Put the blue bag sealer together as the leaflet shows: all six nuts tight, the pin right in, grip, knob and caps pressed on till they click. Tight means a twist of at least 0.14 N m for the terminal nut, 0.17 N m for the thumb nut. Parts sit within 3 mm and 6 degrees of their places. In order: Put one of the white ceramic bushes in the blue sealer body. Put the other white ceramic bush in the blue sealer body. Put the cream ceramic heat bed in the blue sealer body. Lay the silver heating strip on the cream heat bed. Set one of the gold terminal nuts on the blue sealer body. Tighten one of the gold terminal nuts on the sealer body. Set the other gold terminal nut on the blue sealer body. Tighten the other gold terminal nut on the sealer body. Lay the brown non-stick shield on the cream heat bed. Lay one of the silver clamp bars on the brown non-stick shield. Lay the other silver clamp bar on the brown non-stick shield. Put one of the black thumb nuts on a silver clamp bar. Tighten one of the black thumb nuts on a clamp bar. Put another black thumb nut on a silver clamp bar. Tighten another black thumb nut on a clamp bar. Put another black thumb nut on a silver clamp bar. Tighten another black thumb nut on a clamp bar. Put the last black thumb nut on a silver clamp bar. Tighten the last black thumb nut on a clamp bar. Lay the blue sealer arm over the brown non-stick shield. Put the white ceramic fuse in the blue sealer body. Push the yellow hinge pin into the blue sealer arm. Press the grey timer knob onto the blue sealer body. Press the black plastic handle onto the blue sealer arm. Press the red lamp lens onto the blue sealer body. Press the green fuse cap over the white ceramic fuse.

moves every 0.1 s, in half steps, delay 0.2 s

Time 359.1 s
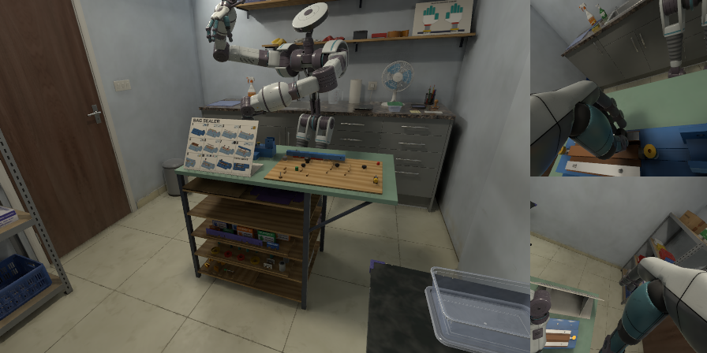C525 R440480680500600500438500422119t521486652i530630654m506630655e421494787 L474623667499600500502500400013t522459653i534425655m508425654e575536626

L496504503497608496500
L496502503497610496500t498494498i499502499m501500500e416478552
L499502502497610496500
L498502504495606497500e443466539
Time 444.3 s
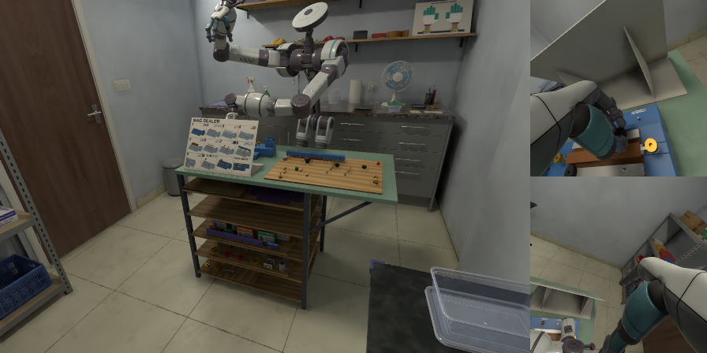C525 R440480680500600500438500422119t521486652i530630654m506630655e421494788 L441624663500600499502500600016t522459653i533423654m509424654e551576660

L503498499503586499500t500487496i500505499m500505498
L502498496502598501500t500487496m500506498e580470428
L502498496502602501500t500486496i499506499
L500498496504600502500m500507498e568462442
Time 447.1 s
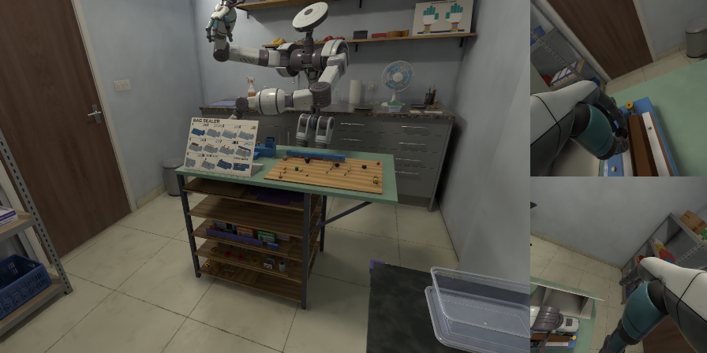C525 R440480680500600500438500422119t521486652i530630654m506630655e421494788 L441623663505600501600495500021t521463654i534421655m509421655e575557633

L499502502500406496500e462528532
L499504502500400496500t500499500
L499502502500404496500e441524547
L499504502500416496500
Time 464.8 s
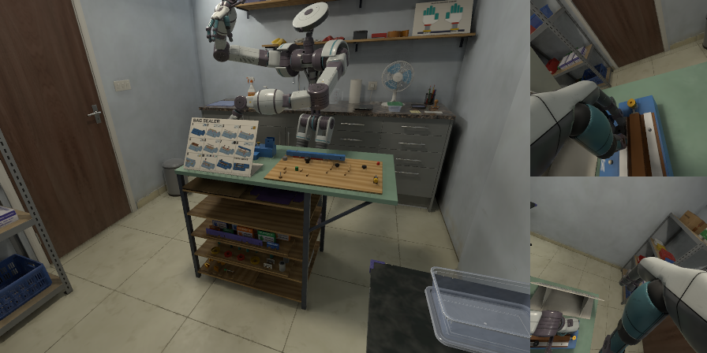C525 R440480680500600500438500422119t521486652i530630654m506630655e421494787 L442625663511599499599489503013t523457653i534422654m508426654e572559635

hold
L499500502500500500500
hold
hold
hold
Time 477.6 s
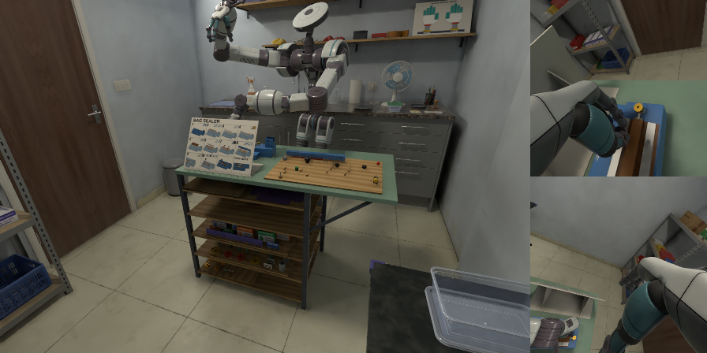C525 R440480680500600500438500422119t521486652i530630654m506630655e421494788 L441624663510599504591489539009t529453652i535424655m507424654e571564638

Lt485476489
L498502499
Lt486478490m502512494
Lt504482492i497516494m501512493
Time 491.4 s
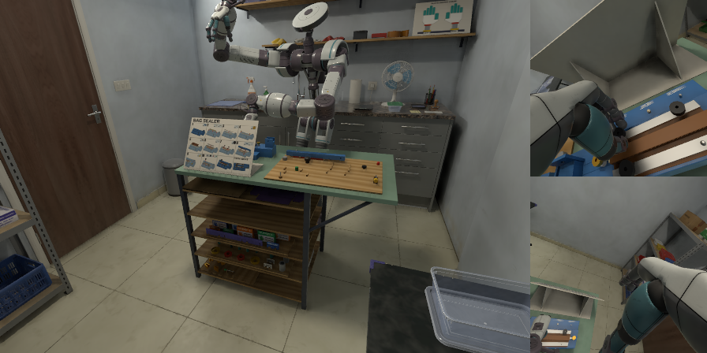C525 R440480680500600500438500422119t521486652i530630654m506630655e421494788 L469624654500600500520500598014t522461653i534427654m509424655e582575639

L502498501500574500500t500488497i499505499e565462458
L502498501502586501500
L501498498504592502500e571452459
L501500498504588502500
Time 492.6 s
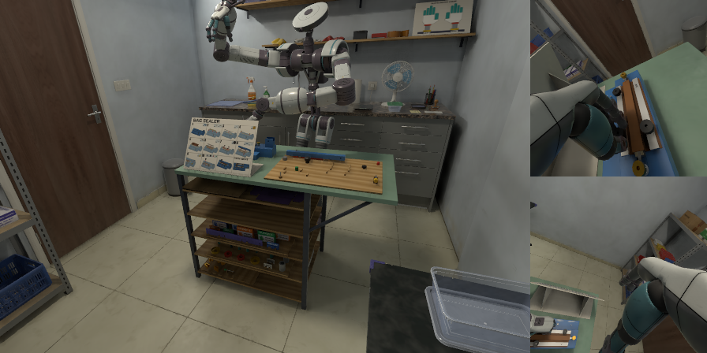C525 R440480680500600500438500422119t521486652i530630654m506630655e421494788 L470624654501600499598499482014t521461653i534427655m509424655e603550622

L500500500503560499500
L501500498503560499500
L501502498503556499500
L499502497501536498500
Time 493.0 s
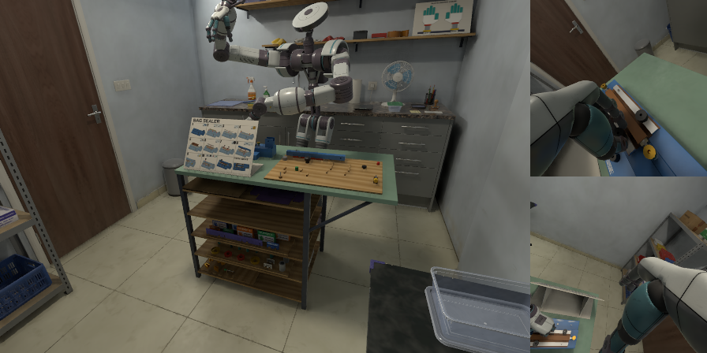C525 R440480680500600500438500422119t521486652i530630654m506630655e421494788 L470624654500600499585499447014t522461653i534427655m509424655e599550623

hold
hold
hold
L500500500500482500500t500494498i499502499m500504498
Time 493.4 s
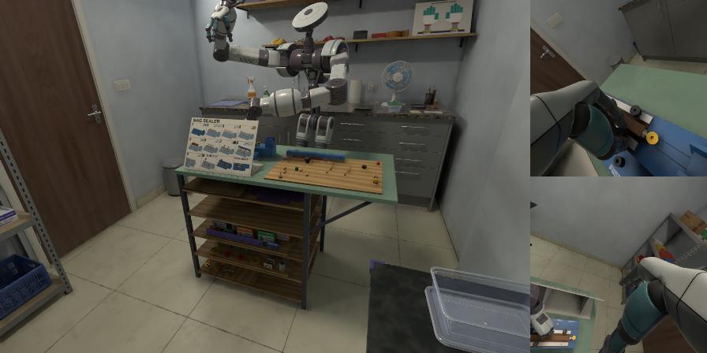C525 R440480680500600500438500422119t521486652i530630654m506630655e421494788 L470624654500600500567499426014t522461653i534427655m509424655e594552625

L500498500500464500500t500501500i500499500m500501500e525486490
L501496498500448500500m500499500
L500494500500438500500i500499500e535488488
L500496500499434502500t500501500i500499500m500499500
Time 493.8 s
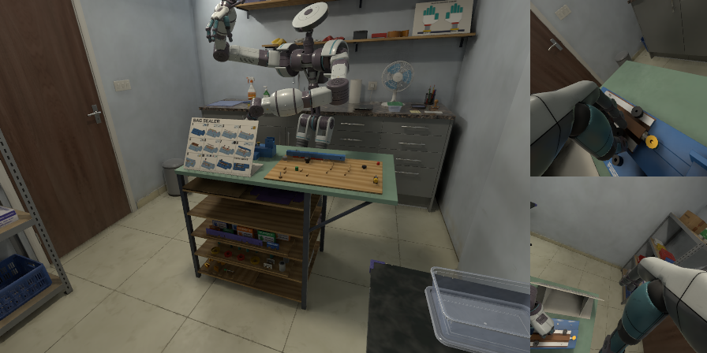C525 R440480680500600500438500422119t521486652i530630654m506630655e421494788 L470624654501600500576499435016t522462653i534427655m509424655e597551624

L500498500499436502500i500499500m500499500
L500496500497436501500t500505500i500495500m500495500
L499498502497434501500t500503500i499492500m500495499
L499498502499428502500i499495500m500498499
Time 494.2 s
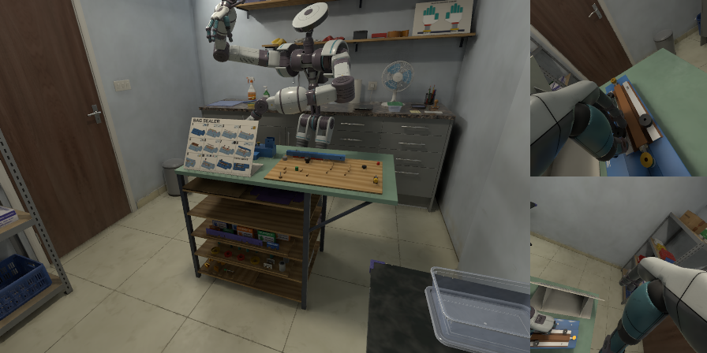C525 R440480680500600500438500422119t521486652i530630654m506630655e421494787 L470623653502600500597499476019t522463654i535425655m509422656e603549622

L499500502499422502500t500499500
L499500502497414501500i500501500m500501500
L498502504496406500500e453556533
L497502505496400500500
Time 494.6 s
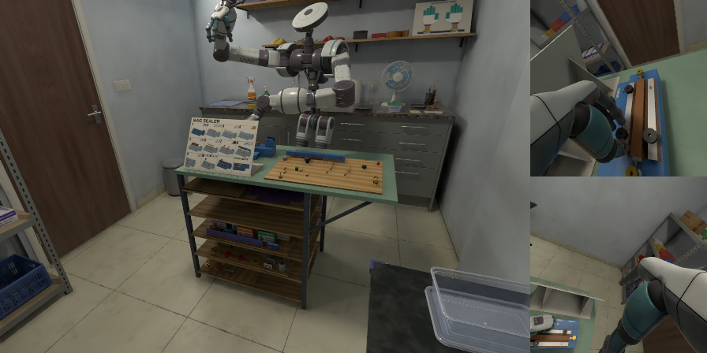C525 R440480680500600500438500422119t521486652i530630654m506630655e421494787 L470623654501600502596498528027t522466654i534418655m509418655e604557624

L497502505494396499500e416552548
L498504504495400497500
L496502503495414497500e415538550
L499504502496436498500
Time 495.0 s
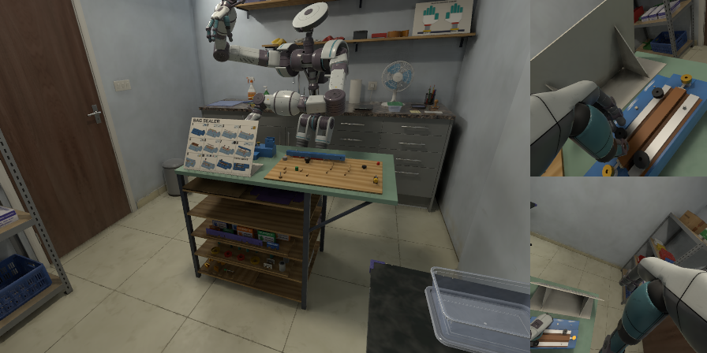C525 R440480680500600500438500422119t521486652i530630654m506630655e421494787 L470623654500600502554499584026t522465654i534419655m509419655e592569632

L500500500496468498500
L502502501497490496500
hold
hold
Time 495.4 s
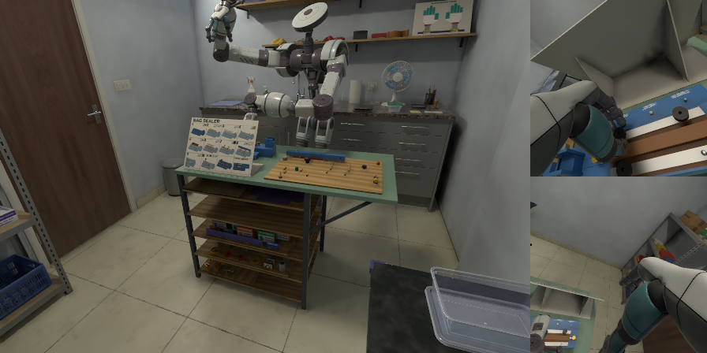C525 R440480680500600500438500422119t521486652i530630654m506630655e421494787 L469624654499600501511499599026t522465654i534419655m509419655e580575640

hold
Lt500498500i500503500m500502500
Lt500494500i500506500m500505500
Li500506500m500505500
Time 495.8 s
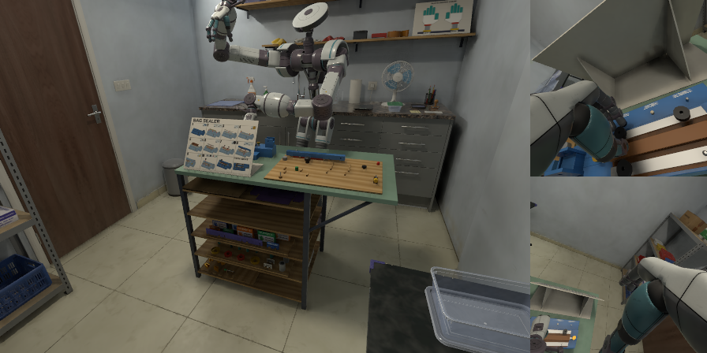C525 R440480680500600500438500422119t521486652i530630654m506630655e421494787 L469624654500600500510500600026t522465654i534419655m509419655e579575641

Lt500494500i500502500m500501500
Lt500497499i499503499m500502499
Lt500492497i499506498m500504498
L500500500t501488496i499508497m500507497
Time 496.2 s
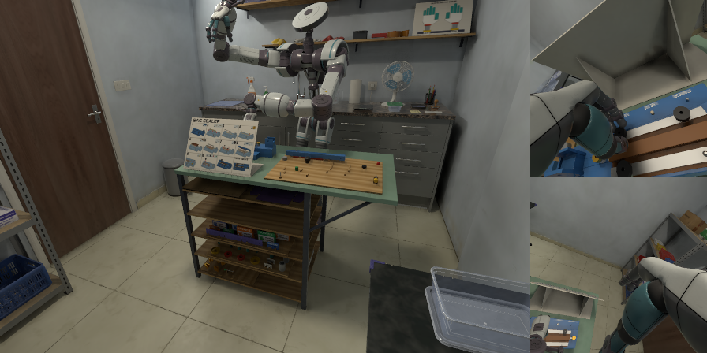C525 R440480680500600500438500422119t521486652i530630654m506630655e421494787 L469624654501600500510500600018t522460654i534423655m509422655e579575641

Lt500490497i499507498m500506498
L500498500500502500500
L500498500500514500500
L500500500500530500500t501490497
L502498501500552500500e546470465
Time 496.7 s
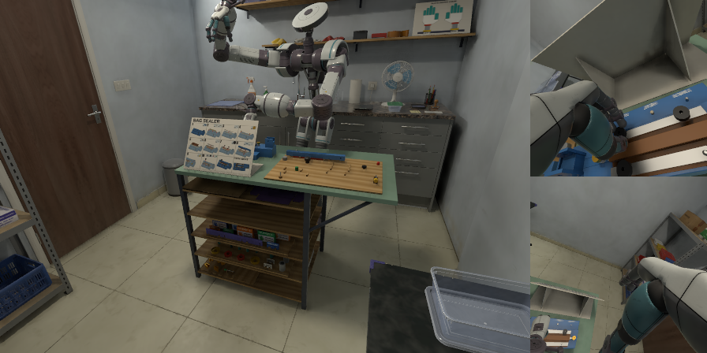C525 R440480680500600500438500422119t521486652i530630654m506630655e421494787 L469624654501600500512500599016t522460653i534424655m509423655e579575641

L503498499502572501500
L501498498502590501500t501489497i499507498m500506498e579454452
L502498496504600502500t501487496i499508497m500506497
L500496496504598502500t501486496e573448460
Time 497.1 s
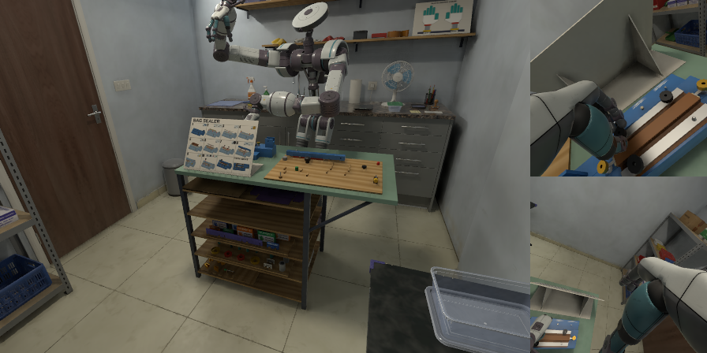C525 R440480680500600500438500422119t521486652i530630654m506630655e421494788 L470624654501600499552500585015t522460653i534424655m509423655e588570634

L500498496504588502500
L499498497504578502500
L499498497504570502500i498507498
L497498496504564502500e509454482
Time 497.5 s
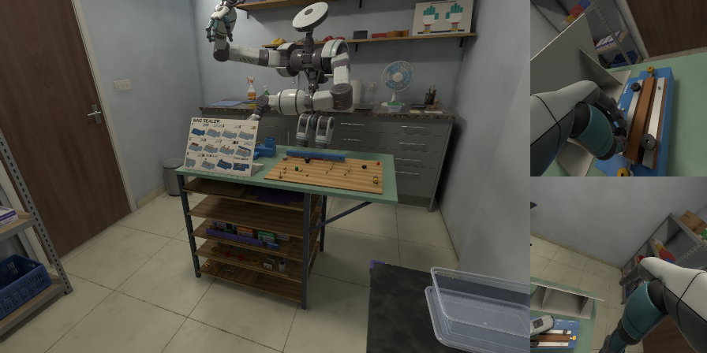C525 R440480680500600500438500422119t521486652i530630654m506630655e422494788 L470624654502600498594499533015t522460653i535425654m509424654e602559626

L497498496504562500500
L496496498504560500500
L498498499504560500500
L498498499502560501500
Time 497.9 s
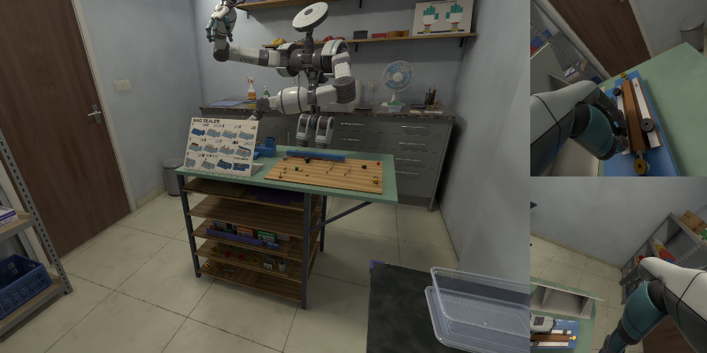C525 R440480680500600500438500422119t521486652i530630654m506630655e421494788 L470624654501600499599499486015t522460653i534424655m509424654e604550622

L498498499502560501500
L498498499503562499500
L498498499503560499500
L498498499503542499500
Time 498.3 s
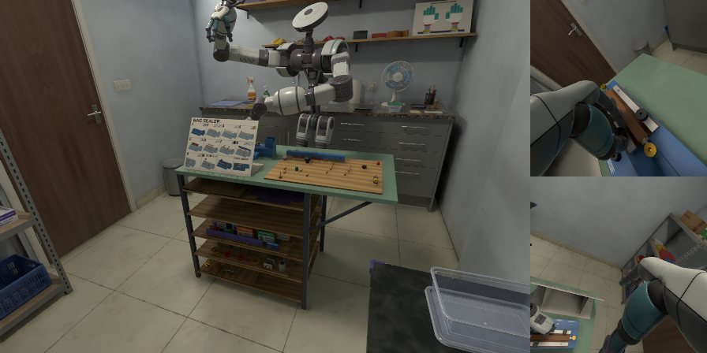C525 R440480680500600500438500422119t521486652i530630654m506630655e421494788 L470624653500600499583500445015t522459653i534424655m509424654e600548622

hold
L499498502
hold
Lt500488497i499507498m500504499
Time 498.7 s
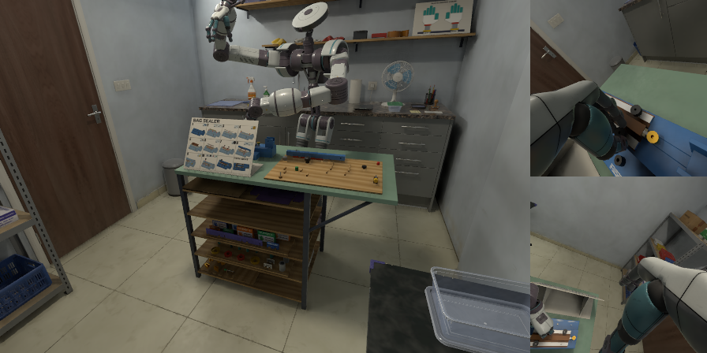C525 R440480680500600500438500422119t521486652i530630654m506630655e421494788 L470624653500600500567500426015t522460653i534424655m509424654e594551624

L499498502500486500500t500495499i500503499m500502499
L499496502500470500500t500501500i500499500m500500499
L501494503498454499500m500499500e529476485
L501496503498442499500i499499500m500499500
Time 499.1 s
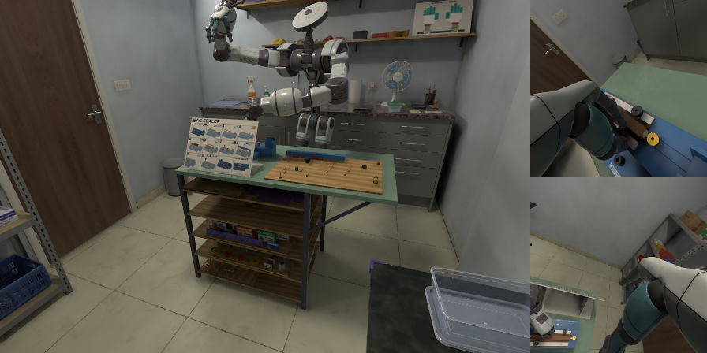C525 R440480680500600500438500422119t521486652i530630654m506630655e421494788 L470623653500600500572500431016t522461653i534424655m509424654e595551624

L500496500499436502500t501500500i500499500m500498501e533492492
L500500500499436502500t500502500i500497500m500497500
L502502501499436502500m500498500
L500500500499436502500
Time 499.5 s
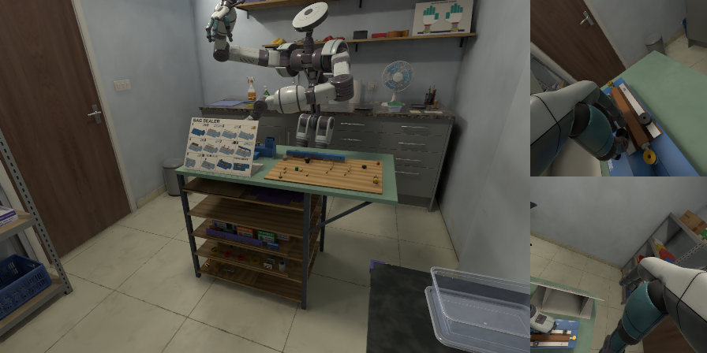C525 R440480680500600500438500422119t521486652i530630654m506630655e421494788 L469622654501600500594499467019t522462653i534423655m509422654e601547622

L500500500499432502500t500501500i500498500
L499500502497426501500i500499500m500499500
L501502503497418501500e480550522
L501502503497408501500
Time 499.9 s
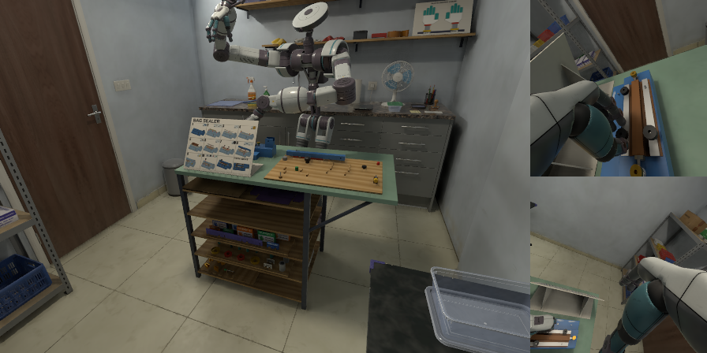C525 R440480680500600500438500422119t521486652i530630654m506630655e421494788 L470623653501600501599499516023t522464653i534419655m509421654e604552623

L499502502496400500500t499501500e439554534
L500504504496396498500
L498504504495398497500e409550549
L499506502495410496500
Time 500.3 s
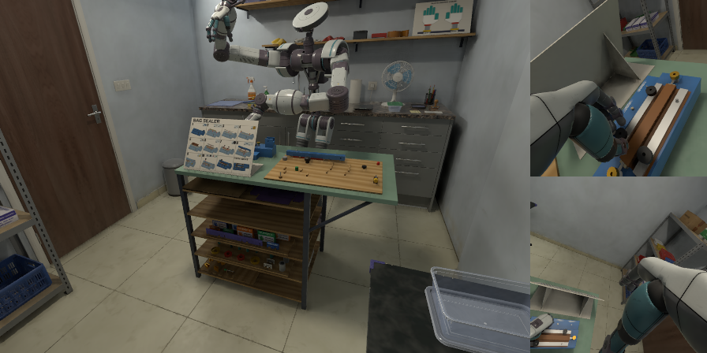C525 R440480680500600500438500422119t521486652i530630654m506630655e421494788 L470623654499600502566499575024t522464653i534419655m509420654e597563628

L499504502495428496500
L500504500497458496500e455516529
hold
L503500499m500500501
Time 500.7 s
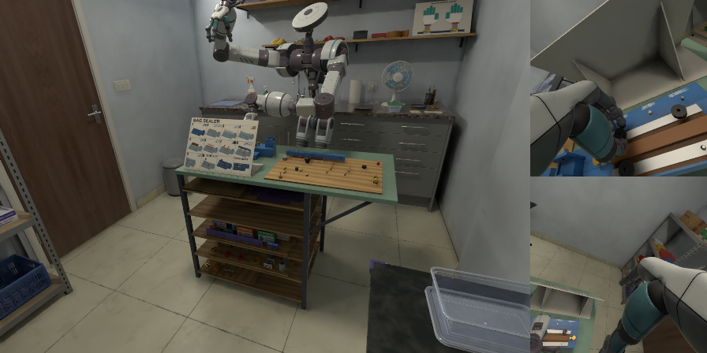C525 R440480680500600500438500422119t521486652i530630654m506630655e421494787 L469624654499600501513499599024t521464653i534419655m509420654e582573638

hold
hold
Lt500499500i500501500m500501500
Lt500496500i500505500m500504500
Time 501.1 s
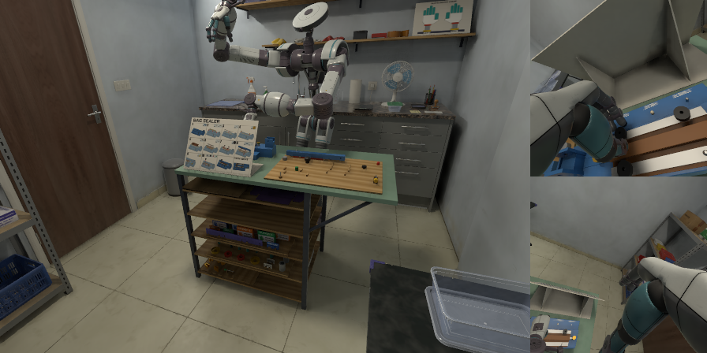C525 R440480680500600500438500422119t521486652i530630654m506630655e421494788 L470624654500600500510500599025t521464653i534419655m509419655e579573639

Lt500495500i500506500m500506500
Lt500495500i500506500m500506500
Lt500500499i499502499m500502499
Lt500495499i499504499m500503498
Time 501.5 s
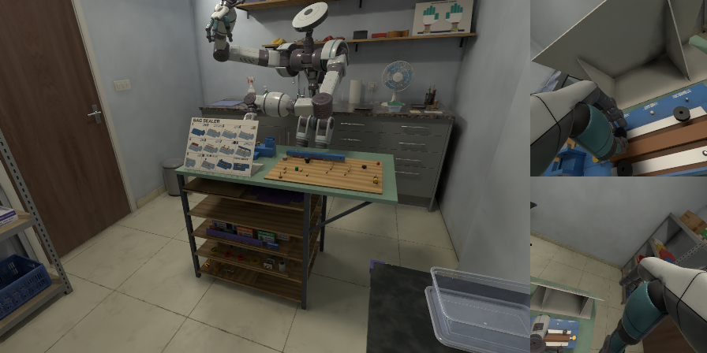C525 R440480680500600500438500422119t521486652i530630654m506630655e421494788 L469624654500600500510500599018t521461653i534423655m509423655e579573639

Lt501489497i499506498m499505497
Lt501485496i499508498m499507497
hold
L502500501500508500500t501489497
L502502501500524500500t501492498i499506498m500506498
L502502501500546500500
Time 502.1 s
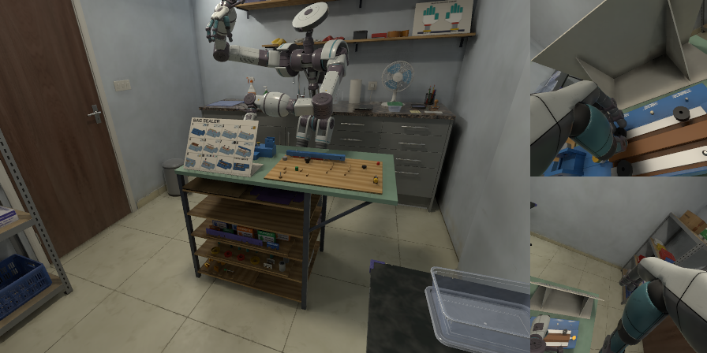C525 R440480680500600500438500422119t521486652i530630654m506630655e421494788 L469624654500600500511500599015t522459653i534424655m509424655e579573639

L503500499500568500500t500490497e560466460
L503500499502586501500t500488497i498507498m500507498
L501500498502598501500t500487496m500507497e582450451
L502500496502600501500
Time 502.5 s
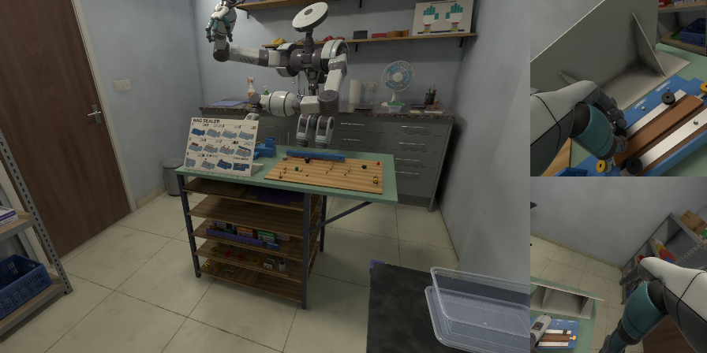C525 R440480680500600500438500422119t521486652i530630654m506630655e421494788 L470624654501600499548500588015t522460653i534425655m509424655e587569634

L502498496504592502500
L500498496504582502500e544452475
L500500496504572502500
L499500497504566502500
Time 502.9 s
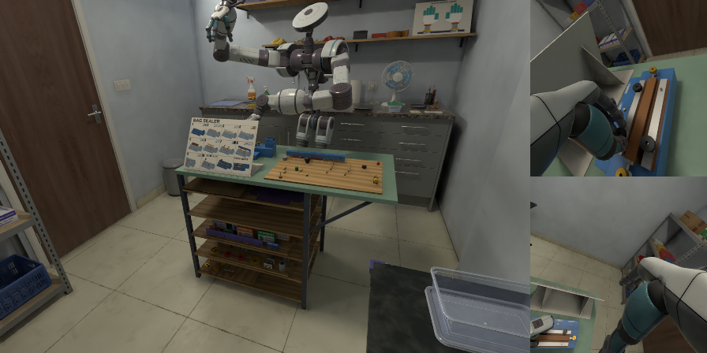C525 R440480680500600500438500422119t521486652i530630654m506630655e421494788 L470624654501600499593499537014t521459653i534425655m509424654e601559626

L499500497504562500500
L499500497503560499500
L498500499502558501500
L498498499502560501500
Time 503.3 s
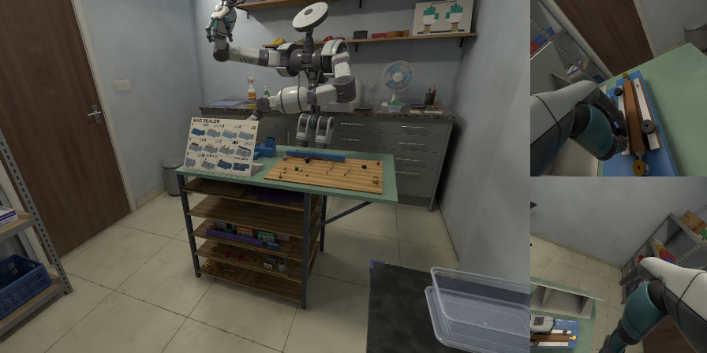C525 R440480680500600500438500422119t521486652i530630654m506630655e421494788 L470623654501600499599499489014t521460653i534425655m509424654e603549622

L498500499503560499500
L498500499503562499500
L498500499503562499500
L498500499503550499500
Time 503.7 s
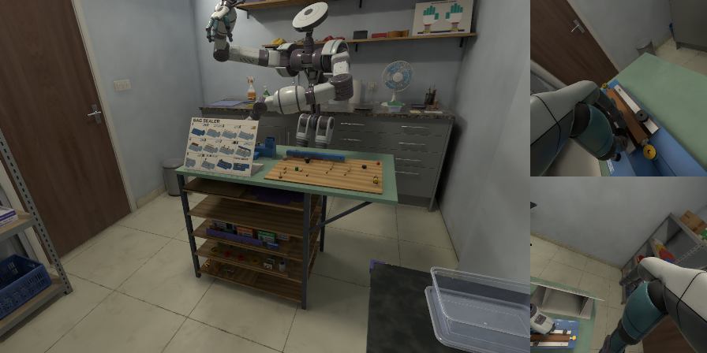C525 R440480680500600500438500422119t521486652i530630654m506630655e421494788 L470623654500600499585499448014t521460653i534425655m509424654e600546622

hold
hold
hold
hold
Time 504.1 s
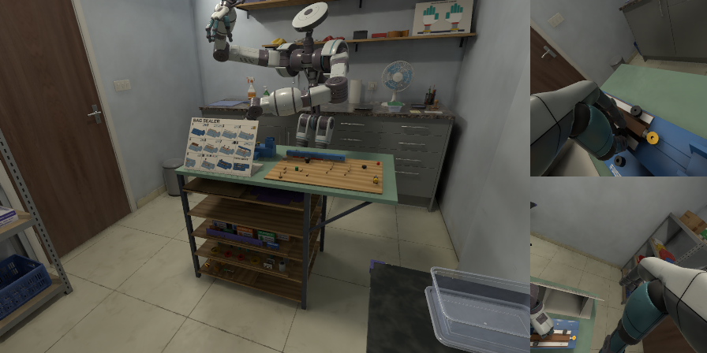C525 R440480680500600500438500422119t521486652i530630654m506630655e421494788 L470623653500600500568500426014t521460653i534425655m509425654e594550624

L500500500500484500500t500493498i499504499m500503499e510488494
L499498502500466500500t501500500i500500501m500501500
L500496500500450500500t500501500i500499500m500499500
L499496502500440500500
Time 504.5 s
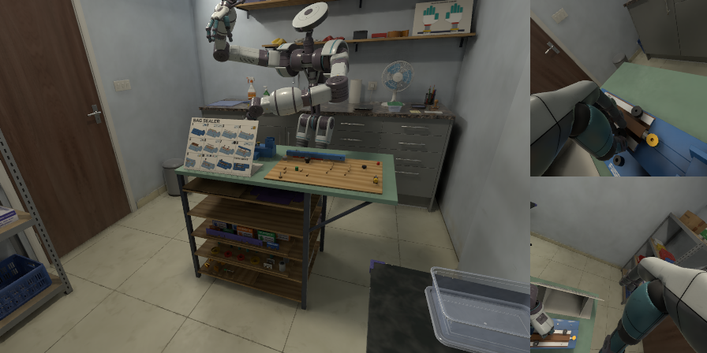C525 R440480680500600500438500422119t521486652i530630654m506630655e421494788 L470623654501600500573499432015t521460653i534425655m509424654e595549624

L500496500499436502500i500499499m500499499e531492491
L500498500499438502500t500501500i500498500m500499500
L502502501499438502500t500503500i500496500m500497500
L500500500497434501500i500497500
